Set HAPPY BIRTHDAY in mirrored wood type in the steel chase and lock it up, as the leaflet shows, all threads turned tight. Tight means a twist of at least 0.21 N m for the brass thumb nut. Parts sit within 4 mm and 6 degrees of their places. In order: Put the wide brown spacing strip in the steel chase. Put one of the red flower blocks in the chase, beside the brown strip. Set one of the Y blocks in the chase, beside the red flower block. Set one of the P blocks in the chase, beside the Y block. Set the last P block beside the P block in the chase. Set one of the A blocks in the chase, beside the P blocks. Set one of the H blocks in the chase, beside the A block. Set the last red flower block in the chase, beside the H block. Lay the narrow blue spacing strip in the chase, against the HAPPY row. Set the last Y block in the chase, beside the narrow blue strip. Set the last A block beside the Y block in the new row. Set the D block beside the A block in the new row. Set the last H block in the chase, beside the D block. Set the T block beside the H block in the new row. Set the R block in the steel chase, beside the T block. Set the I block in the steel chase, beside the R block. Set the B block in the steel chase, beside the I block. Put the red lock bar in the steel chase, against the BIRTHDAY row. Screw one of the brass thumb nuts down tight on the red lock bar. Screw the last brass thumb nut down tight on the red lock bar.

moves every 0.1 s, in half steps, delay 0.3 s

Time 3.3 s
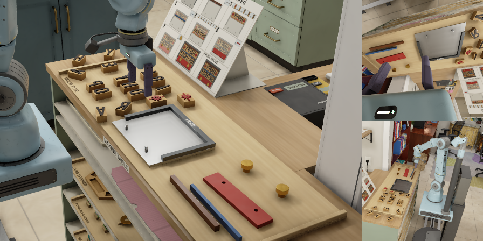C531 R480661560500600500451500587072e409570566

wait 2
R500498500e496506499
Re492514498
Re488520497
Re486524497
Re486528497
Re484534499
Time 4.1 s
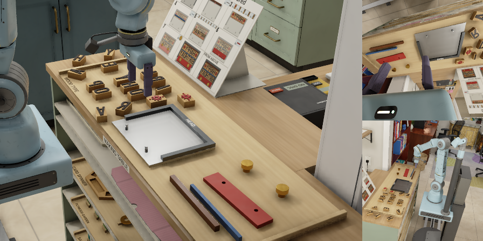C531 R480661560500600500451500587072e408571566

Re484538499
Re484540497
Re486540497
Re488540497
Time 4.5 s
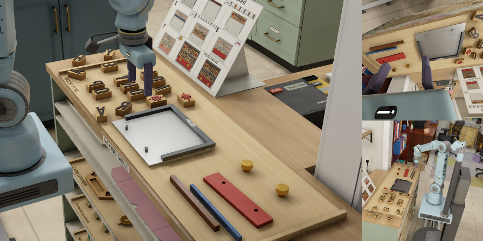C531 R479661560500600500451500587072e404579565

Re488540497
Re490540498
Re492540498
Re494536499
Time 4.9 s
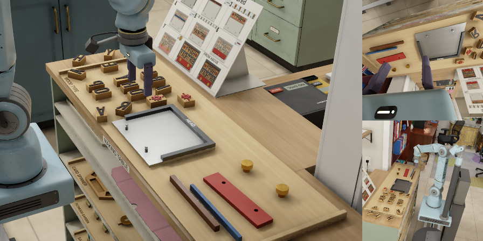C531 R479661560500600500451500587072e401588565

R500502500e496532499
Re498526500
Re498520500
R500502500
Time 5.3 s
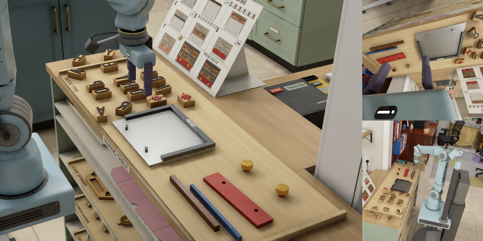C531 R479661560500600500451500587072e399596564

hold
hold
hold
R520508484500510500460
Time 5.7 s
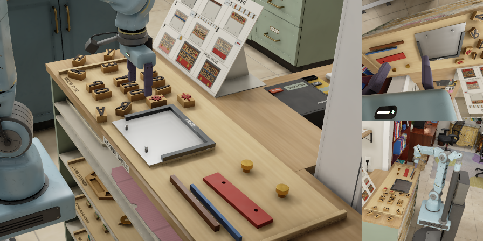C531 R479661560500600500451500587072e399599564

R541518464500526500460
R560530450500556500460
R566538441500586500461
R571548438500600500500
R566554443500604500500
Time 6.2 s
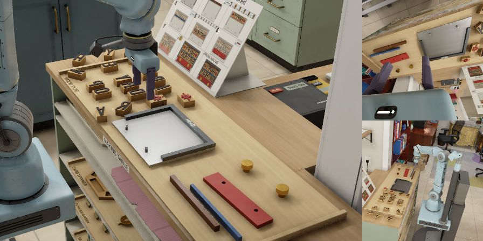C531 R484663556500600500459500591062e404599565

R559564445498606500500
R556578451498602500500
R548594457498588500500
R538602467500568500500
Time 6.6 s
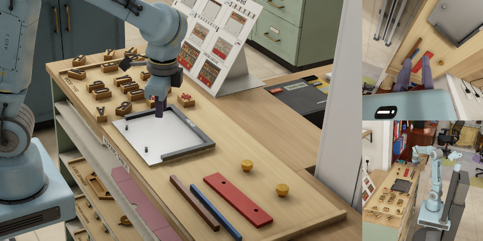C531 R500675542500600500539500592023e428602566

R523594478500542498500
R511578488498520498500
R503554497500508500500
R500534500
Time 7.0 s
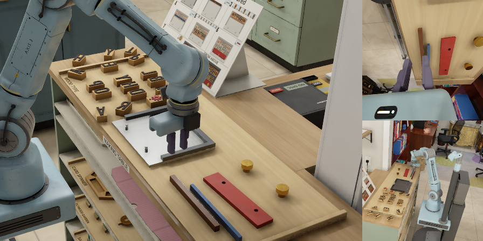C531 R510695533499600500584500554023e446609566

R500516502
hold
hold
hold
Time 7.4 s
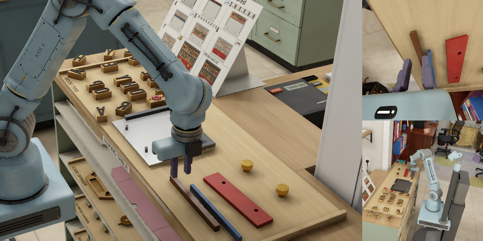C531 R511706532500600500587500549023e451612565

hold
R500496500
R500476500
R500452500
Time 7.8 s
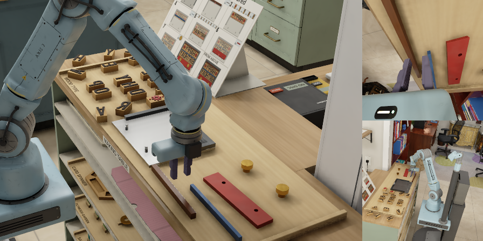C531 R511706532500600500587500549023e451612565

R500436500
R500434500
R500450500
R500468500
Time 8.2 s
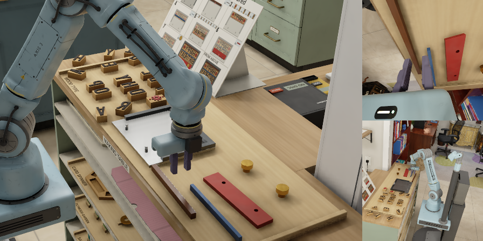C531 R511699532500600500587500549023e446609566

R500486500
R500494500
hold
hold
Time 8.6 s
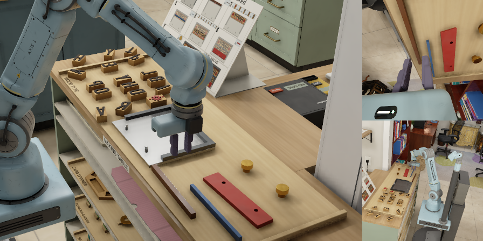C531 R511689532500600500587500549023e443608566

hold
R485506511
R468516526
R456534533498502500500
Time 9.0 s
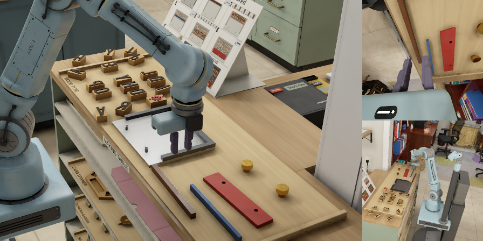C531 R511689532500600500587500549023e443608566

R455552535498504500500
R468560526
R485556511
R495542503
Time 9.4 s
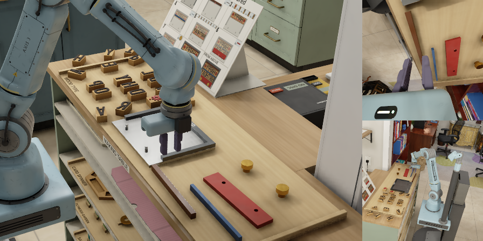C531 R502696539500600499588500547023e437606568

R498526502
R500512500
R500504500
hold
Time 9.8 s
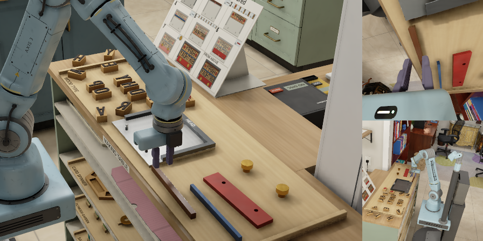C531 R500706540500600499588500547023e441607568

R500500500
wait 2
R500518498502502500500
R501536496
R501534496
R498522498
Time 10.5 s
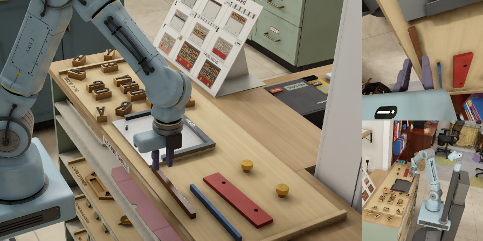C531 R500707540500600500588500547023e442607568

R496512499
R498508500
hold
hold
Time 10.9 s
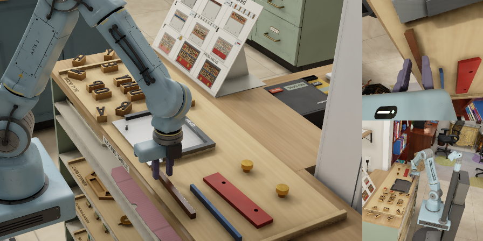C531 R500713540500600500589500546023e446609568

hold
R500500500500500500477
hold
hold
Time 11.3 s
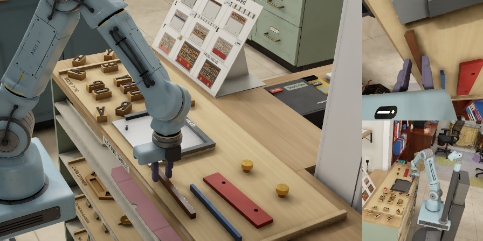C531 R500714539500600500589500546023e446609568

hold
hold
hold
R500486500
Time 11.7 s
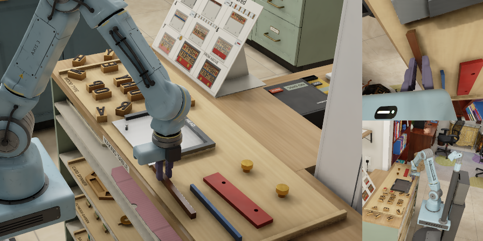C531 R500714539500600500589500546012e446609568

R500464500
R502446521
R506444559498500498500
R509452592497498497500
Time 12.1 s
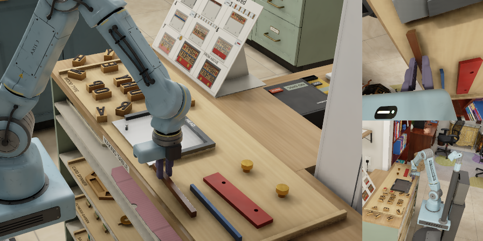C531 R500710539500600500589500546011e443608568

R509468610496498499500
R511480619
R511488619498498500500
R511492619497498497500
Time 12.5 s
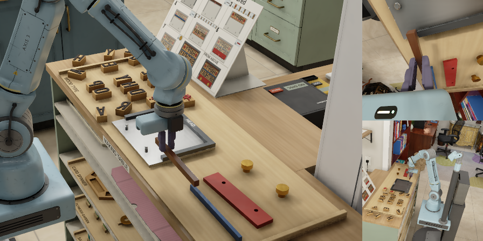C531 R502700558501600498588500547011e434605574

R511498621497498497500
R511504617
R510508613498498500500
R509516598497498497500
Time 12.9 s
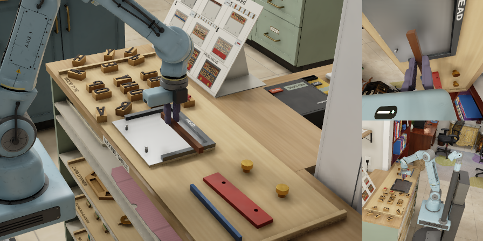C531 R504698584502600496588500548011e433605582

R507524579
R503526550
R502526521
R499520504
